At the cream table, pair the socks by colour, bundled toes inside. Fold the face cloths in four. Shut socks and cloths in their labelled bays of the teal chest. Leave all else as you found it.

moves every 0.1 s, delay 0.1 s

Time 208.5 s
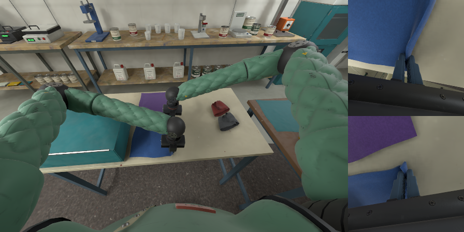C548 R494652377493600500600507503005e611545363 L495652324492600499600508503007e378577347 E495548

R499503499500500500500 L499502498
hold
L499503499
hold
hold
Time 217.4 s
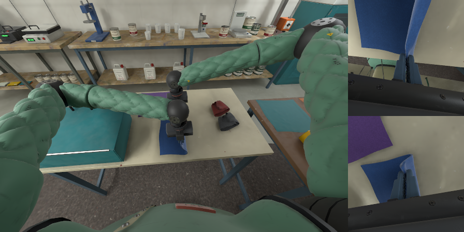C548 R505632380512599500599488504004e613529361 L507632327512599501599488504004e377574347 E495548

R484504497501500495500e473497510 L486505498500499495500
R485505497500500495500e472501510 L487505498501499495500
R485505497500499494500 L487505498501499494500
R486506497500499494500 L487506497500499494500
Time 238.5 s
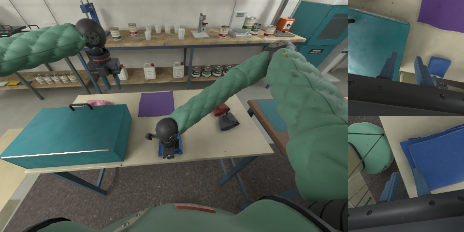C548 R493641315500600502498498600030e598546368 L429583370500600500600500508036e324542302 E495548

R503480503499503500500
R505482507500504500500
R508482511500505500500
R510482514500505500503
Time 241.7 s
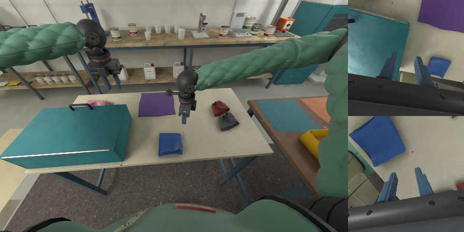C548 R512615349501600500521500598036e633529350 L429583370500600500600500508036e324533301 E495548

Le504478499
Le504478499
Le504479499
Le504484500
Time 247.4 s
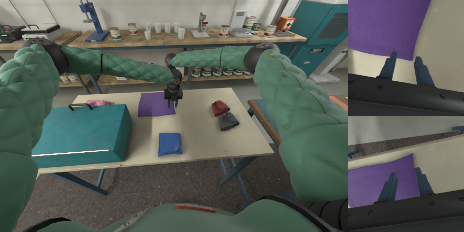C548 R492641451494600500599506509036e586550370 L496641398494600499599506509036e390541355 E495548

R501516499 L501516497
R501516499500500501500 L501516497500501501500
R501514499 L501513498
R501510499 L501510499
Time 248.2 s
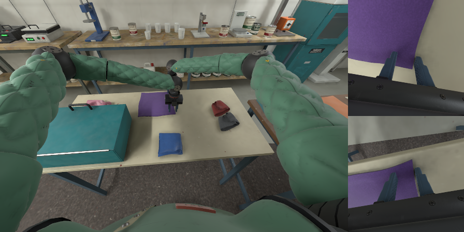C548 R493651451493600499599507509036e586556370 L497651398493600499599507509036e392547355 E495548

hold
L500501499
hold
L499501499
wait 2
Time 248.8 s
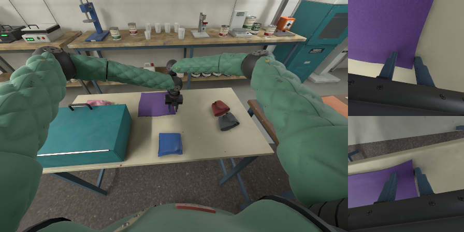C548 R493651451493600499599507509036e586556370 L497651398493600499599507509036e392547355 E495548

hold
R500501499 L499501499
R500502499 L499502499
R500503499 L500503499
R499503499 L500503499
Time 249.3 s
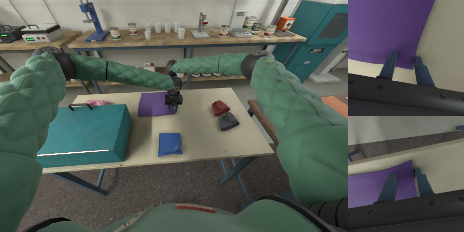C548 R493651451493600499599507509036e586556370 L496651398493600499599507509036e392548355 E495548

R499503499500500500497 L500503499
R499503499500500500496 L499503499
R500504499500500500509
L499503499500500500497
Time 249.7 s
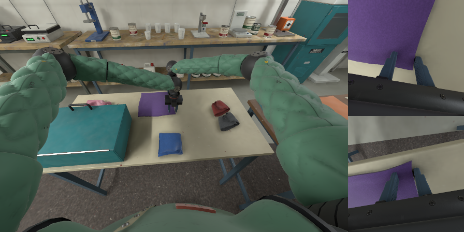C548 R492652451492600499599508509032e585557370 L496652398493600499599507509036e392548356 E495548

R500503499500500500496 L499503499500500501492
R498503499 L497503499
R497503499500500500490 L496503499500500500490
R495503498500500500493 L495503499
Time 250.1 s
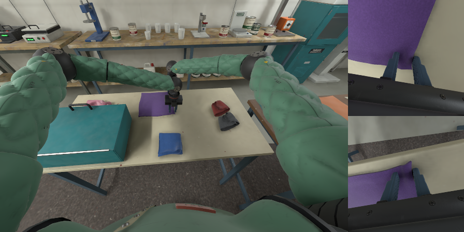C548 R492652451492600499599508509025e585557371 L496652398493600499599507509022e392548356 E495548

R496503498500500499490 L494503498500500500494
R496503498 L494503498
R496503499500500500495 L495502499500500501494
R496503499 L495502499
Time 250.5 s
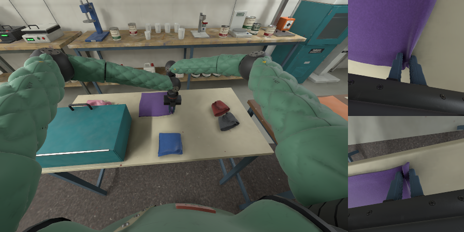C548 R490652451493600499599507509010e584557371 L494652398493600499599507509010e390548355 E495548

R498503499500500500495 L496503499501500500495
R499503499500500499495 L497503499501500500495
R499503499
hold
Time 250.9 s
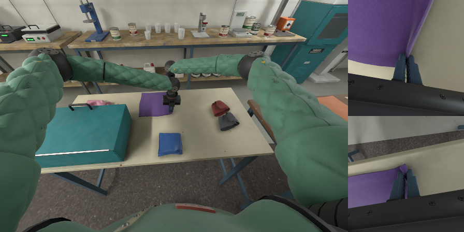C548 R489652451493600499599507509006e583557371 L493652398493600500599507509005e389548355 E495548

R500503499
L499503498500500500490
hold
R500502499
hold
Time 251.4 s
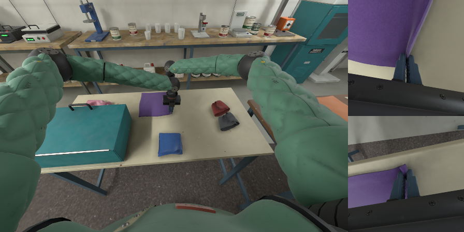C548 R489652451493600499599507509005e582557371 L493652398493600500599507509005e389548355 E495548

R500503499500500500490
hold
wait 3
R502501499500500501500 L500501498499500501500
R503499499500501502500 L502499498499500502500
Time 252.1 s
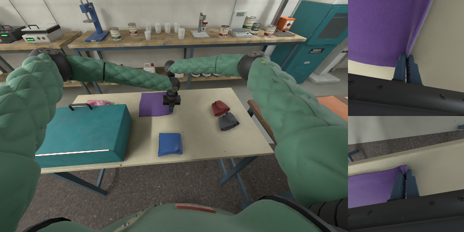C548 R489652451493600499599507509005e582557371 L493652398493600500599507509005e389548355 E495548

R506496499500501503500 L505496499499500504500
R509493499501500504500 L508494499500499505500
R513493499501500505500 L513494499500499505500
R517495499500500504500 L518496499499500504500
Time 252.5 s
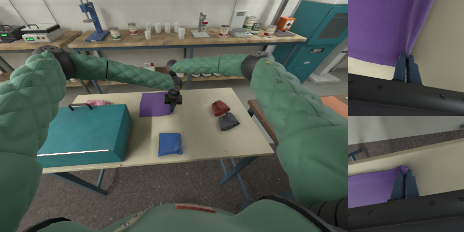C548 R491650450489599499599511509004e587557370 L495650398489599499599512509004e393547356 E495548

R523497499499500503500 L522497500499500504500e530500509
R526499499499500503500 L526498499500500503500e532501509
R528499499500500503500 L528499499500500503500e532503508
R528499499500500503500 L527500498500500502500e531503507
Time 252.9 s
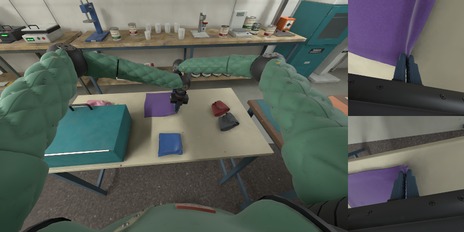C548 R500649450484599498598517509004e596557367 L504649398483599498598517509004e404546359 E495548

R521499499500500503500 L521499499500500502500e525502505
R514498499 L515497499500500502500
R506494499500500499500 L506494499500500500500
R498490498500500497500 L498490499501500498500
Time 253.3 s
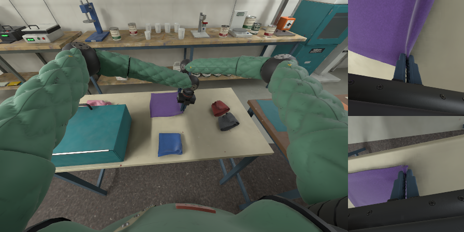C548 R510648450480598499598520508004e605558364 L513648398480598497598520509004e414546361 E495548

R491485498500500496500 L491485499501500496500
R488481498501500495500 L489481498501500495500
R487481498501500495500 L487481497500500495500
R487482498501500495500 L486483498500500495500
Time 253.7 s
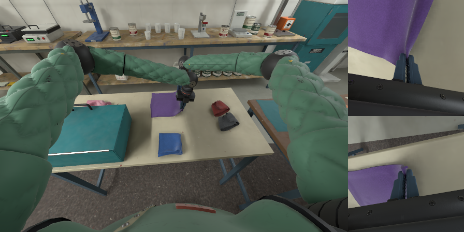C548 R507643450485599499598515508004e603553365 L511642397485599499598515509004e408543360 E495548

R486485498500500494500 L485486498500500495500
R484488497500500494500 L484489498500500494500e476498493
R483490497500500494500 L483491497500500494500e475498492
R481491497501500494500 L482491497501500494500
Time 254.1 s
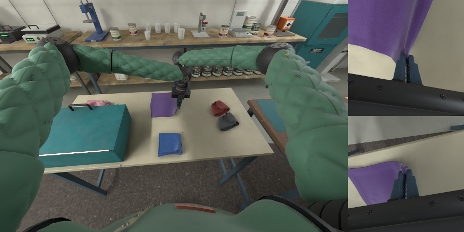C548 R502636449493600499599507508004e596548368 L506636397492600499599508509004e397541357 E495548

R479492497501500494500 L480491497501500494500
R478492497501500494500 L478492497501500494500
R480494498501500494500 L479495497500500494500
R482496498501500495500 L481497497500500495500
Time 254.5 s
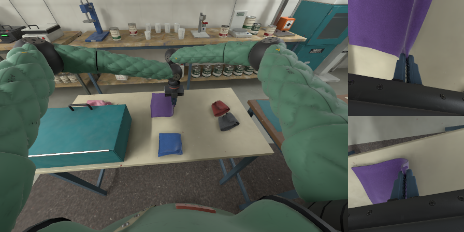C548 R494632449501600500600499509004e587544370 L498632396501600500600499509004e385540352 E495548

R485498497500500496500 L486498498500500497500
R490499498500500497500 L490499498500500498500
R495500499 L496500498e496499498
R499500499 Le500499500
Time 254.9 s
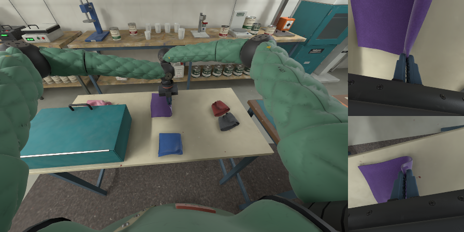C548 R487631448507600501599493509004e579543372 L491631396506600500599494509004e377541349 E495548

hold
hold
hold
R498500498500500499500 L498501499500500499500
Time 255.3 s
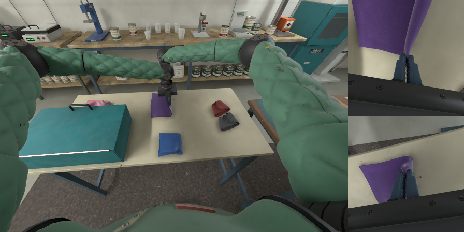C548 R487631448507600501599493509004e578543372 L491631396506600500599494509004e376541348 E495548

R495501497501500498500 L495501498501500498500
R491501497501500497500 L492501497501499496500
R489501496501500496500e478499503 L490501496501499495500
R486502496500499495500 L488503495500500495500
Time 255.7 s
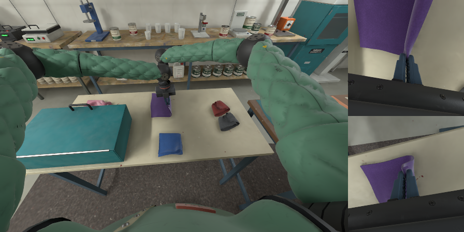C548 R484631448510600501599490509004e576543372 L488631395510600501599490510004e373541347 E495548

R485504496501499494500 L486504495501500495500
R484505496501499494500 L486506496501499494500
R486505496501500494500 L486506496501499493500
R486505496501500494500 L487506496500500494500
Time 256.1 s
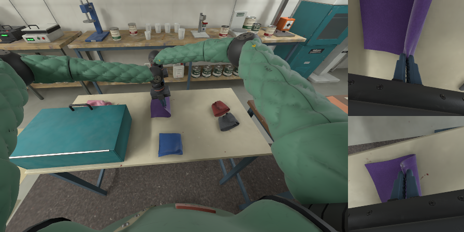C548 R478633446518598502598482510004e567542373 L483633394518598502598482510004e365545342 E495548

R487506496501499494500 L488506497500500494500
R487507497501499494500 L488508497501499494500
R488508497501500494500 L488508497501499493500
R489509497501500493500 L488509497501500493500e484512487
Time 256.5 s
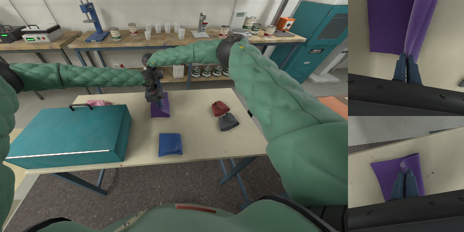C548 R472636445526597503596474510004e557543373 L477636393526596503596474511004e356550336 E495548

R489511498501500492500 L489511498501500493500
R489512498501500492500 L490512498501500492500
R490511499501500493500 L490512498501500492500
R491513498501500493500 L491513498501500493500
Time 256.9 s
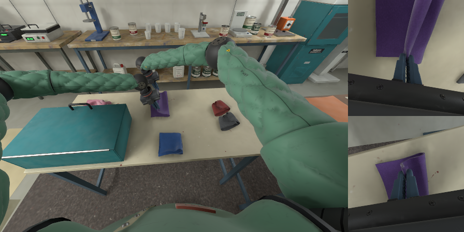C548 R467639445536593504593464509004e545545373 L472639392537593504592463510004e349554330 E495548

R492512498501500493500 L492513498501500493500
R494512498501500493500 L493513498501500493500
R495511498501500494500 L494511498501500494500
R496508498501500496500 L497508499501500496500
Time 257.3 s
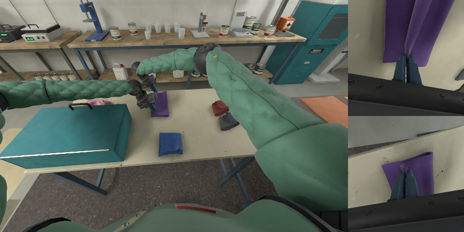C548 R464645444545589504589455509004e535550371 L469645392545589505588454510004e343560324 E495548

R499505499501500497500 L498506499500500497500
R500503499
hold
hold
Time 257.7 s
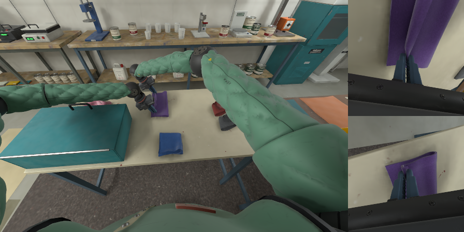C548 R463647444548587505587452509004e530552370 L468647392549587505587451510004e341563321 E495548

hold
L501501499
hold
R502500499 L502500499
hold
L502500499
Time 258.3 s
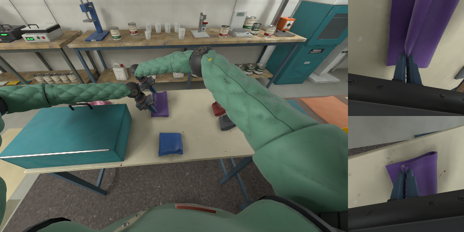C548 R463647444548588505587452509004e530552370 L468647392548587505587451510004e341563321 E495548

R502500499
hold
R501500499500500500510 L501500499500500500510
R501500499500499500509 L501500499501500500509
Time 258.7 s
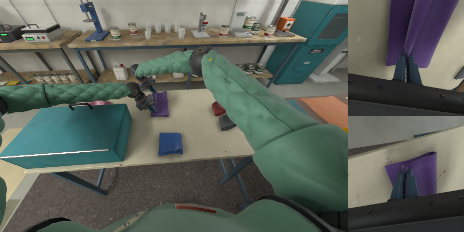C548 R463647444548588505587452509004e531552370 L468647392548587505587451510004e341563322 E495548

R501499499499499499520 L500500498501501500515e501497501
L500500498e501497501
R500500499500500500500 L501500499500500500500e503502502
L501501499
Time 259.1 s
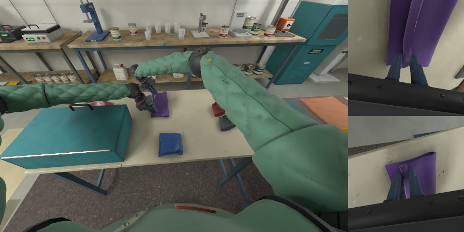C548 R463648444549587505587451510013e530553370 L468648392549587505587451509024e341563322 E495548

hold
hold
hold
hold
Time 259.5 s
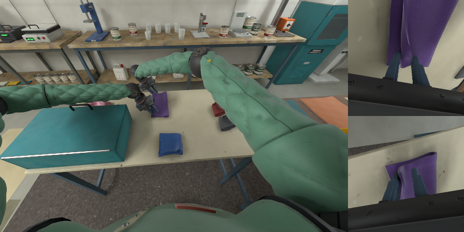C548 R463648444549587505587451510024e530553370 L468648392549587505587451509024e341564321 E495548

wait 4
R500500499500500502500 L500500499500500503500
R499501498500500505500 L499500499499500505500
R497501498499500508500 L497501499499500508500
R495502498499500511500 L494502499499500511500
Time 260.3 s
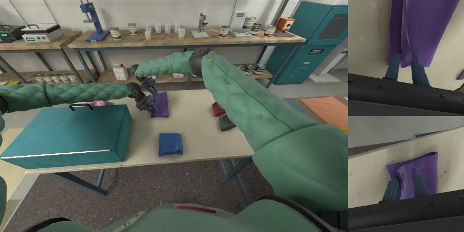C548 R462648444546589505588454510024e532553371 L468648392546589505588454509024e342562323 E495548

R492502498499500514500 L492502498499500513500
R490503498499501515500 L490502498498500515500
R486502497499501516500 L486502498498500516500e515483515
R483502497498500516500 L484502498498500516500e514481514
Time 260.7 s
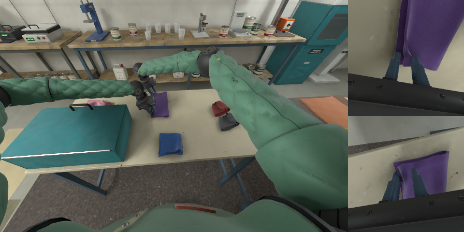C548 R459649444529596503595471510024e539553372 L464649391529596503595471510024e346557327 E495548

R485500498498500515500 L485501497499500516500e514485513
R487499497499500514503 L486499497498500515504e512488511
R491489498499500510500 L491491498499500510500e509488508
R495480498499499506506 L495482499499500506503
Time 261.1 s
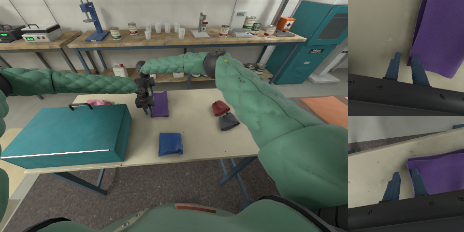C548 R452648443508600501599492510024e546556373 L457648390507600501599493510027e351549331 E495548

R496475498500498504500 L497475498499500504500
R499478498500497503500 L499472498500500503500
R502482500500492502500 L499469499e499484498
R505486500500487501504e502496500 L499469500e498483497
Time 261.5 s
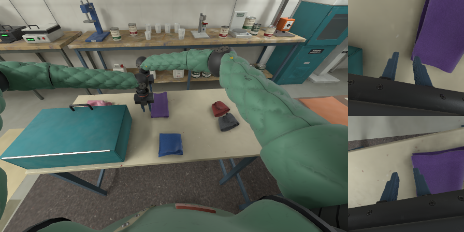C548 R450641443501600500599499513030e550553373 L455640390501600500599499510030e351544332 E495548

R507490500500485500500 L499468500
R508490500500484500500 L500466500500500501503
R509493500500484500500 L500466499
R511493501500484500503 L500466499499500500504e499485497
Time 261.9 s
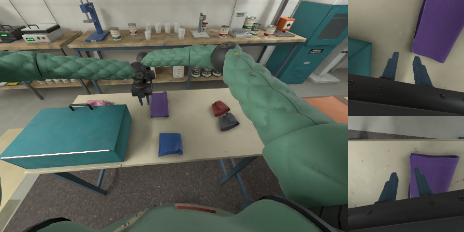C548 R452635443500600500594500533034e553549373 L454625391500600500599500510030e350536330 E495548

R512494501500484500500 L499467500e500483497
R511495500500484500500 L499468500e498486496
R510496500500485500500 L499470500e499489497
R510497500500485500503 L498474500
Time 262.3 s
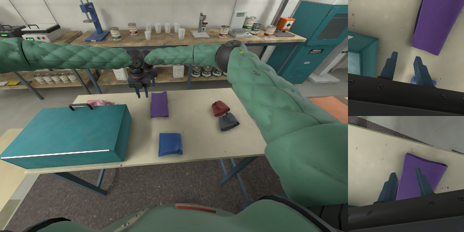C548 R456632444500600500584500555037e557548373 L453611391500600500599500510034e348529327 E495548

R509498500500484500500 L497476500
R508500500500484500500 L496480499500499500503
R507500500500484500500 L493481499
R507500500500485500500 L490482498
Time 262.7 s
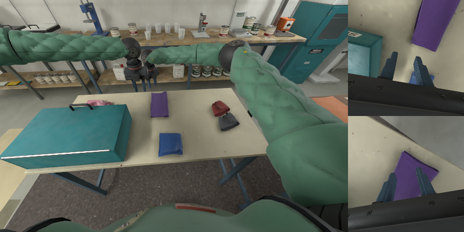C548 R459632444500600501569499572040e561548373 L452601391500600500599500511034e347525325 E495548

R507500500500485500500 L487482498
R507501500500485500500 L484483498500499500500e491493489
R507501500500485501500 L480484498
R507501500500484501500 L477484497500499501500
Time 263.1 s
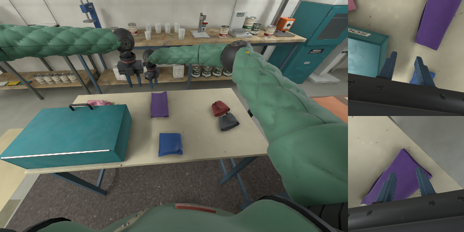C548 R462632445500600500551499586040e563548373 L446593391500600500599500512037e343522320 E495548

R507501500500484500500 L475486497
R506502499500485500500 L474487497500499500503
R506503500500485500500 L471488497e485500482
R506503500500485500500 L471490496e486499482
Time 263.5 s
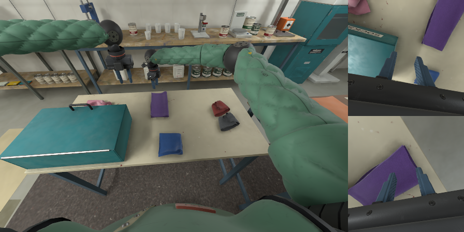C548 R464632445500600500530500596040e565549373 L435587390500600500599500513037e336521313 E495548

R506503500500486500500 L472492496e487500483
R506503499500488500500 L475494497500499501500
R504503499500491500500 L481496498
R503503499500493500500 L487498498
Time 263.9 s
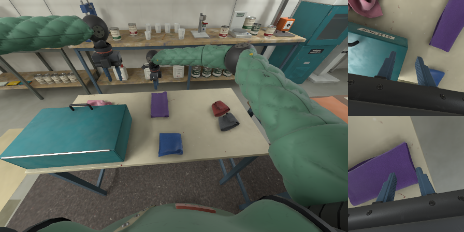C548 R466633445500600500510500600040e567550373 L423583389500600500599500514040e330521305 E495548

L494499498
R501500499
hold
hold
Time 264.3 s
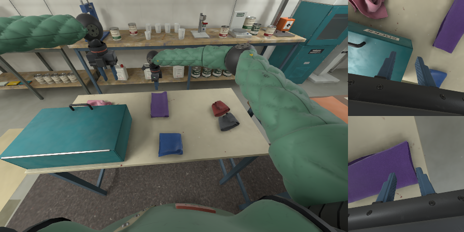C548 R467634445500600500504500600040e567551373 L419583389500600500599500514040e328522302 E495548

R501502499500499500500
R501505499499499500500
R501508499498498500500
R501510499497498500500
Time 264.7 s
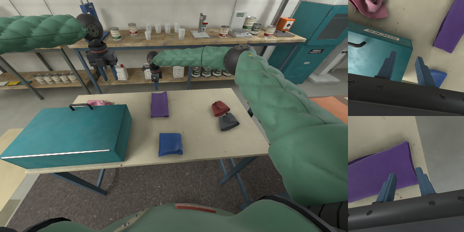C548 R467636445500600499503501600040e567551373 L419583389500600500599500514040e328522302 E495548

R501512499497497500500
R501513499497497500500
R501514499497497500500
R501515499496497500500
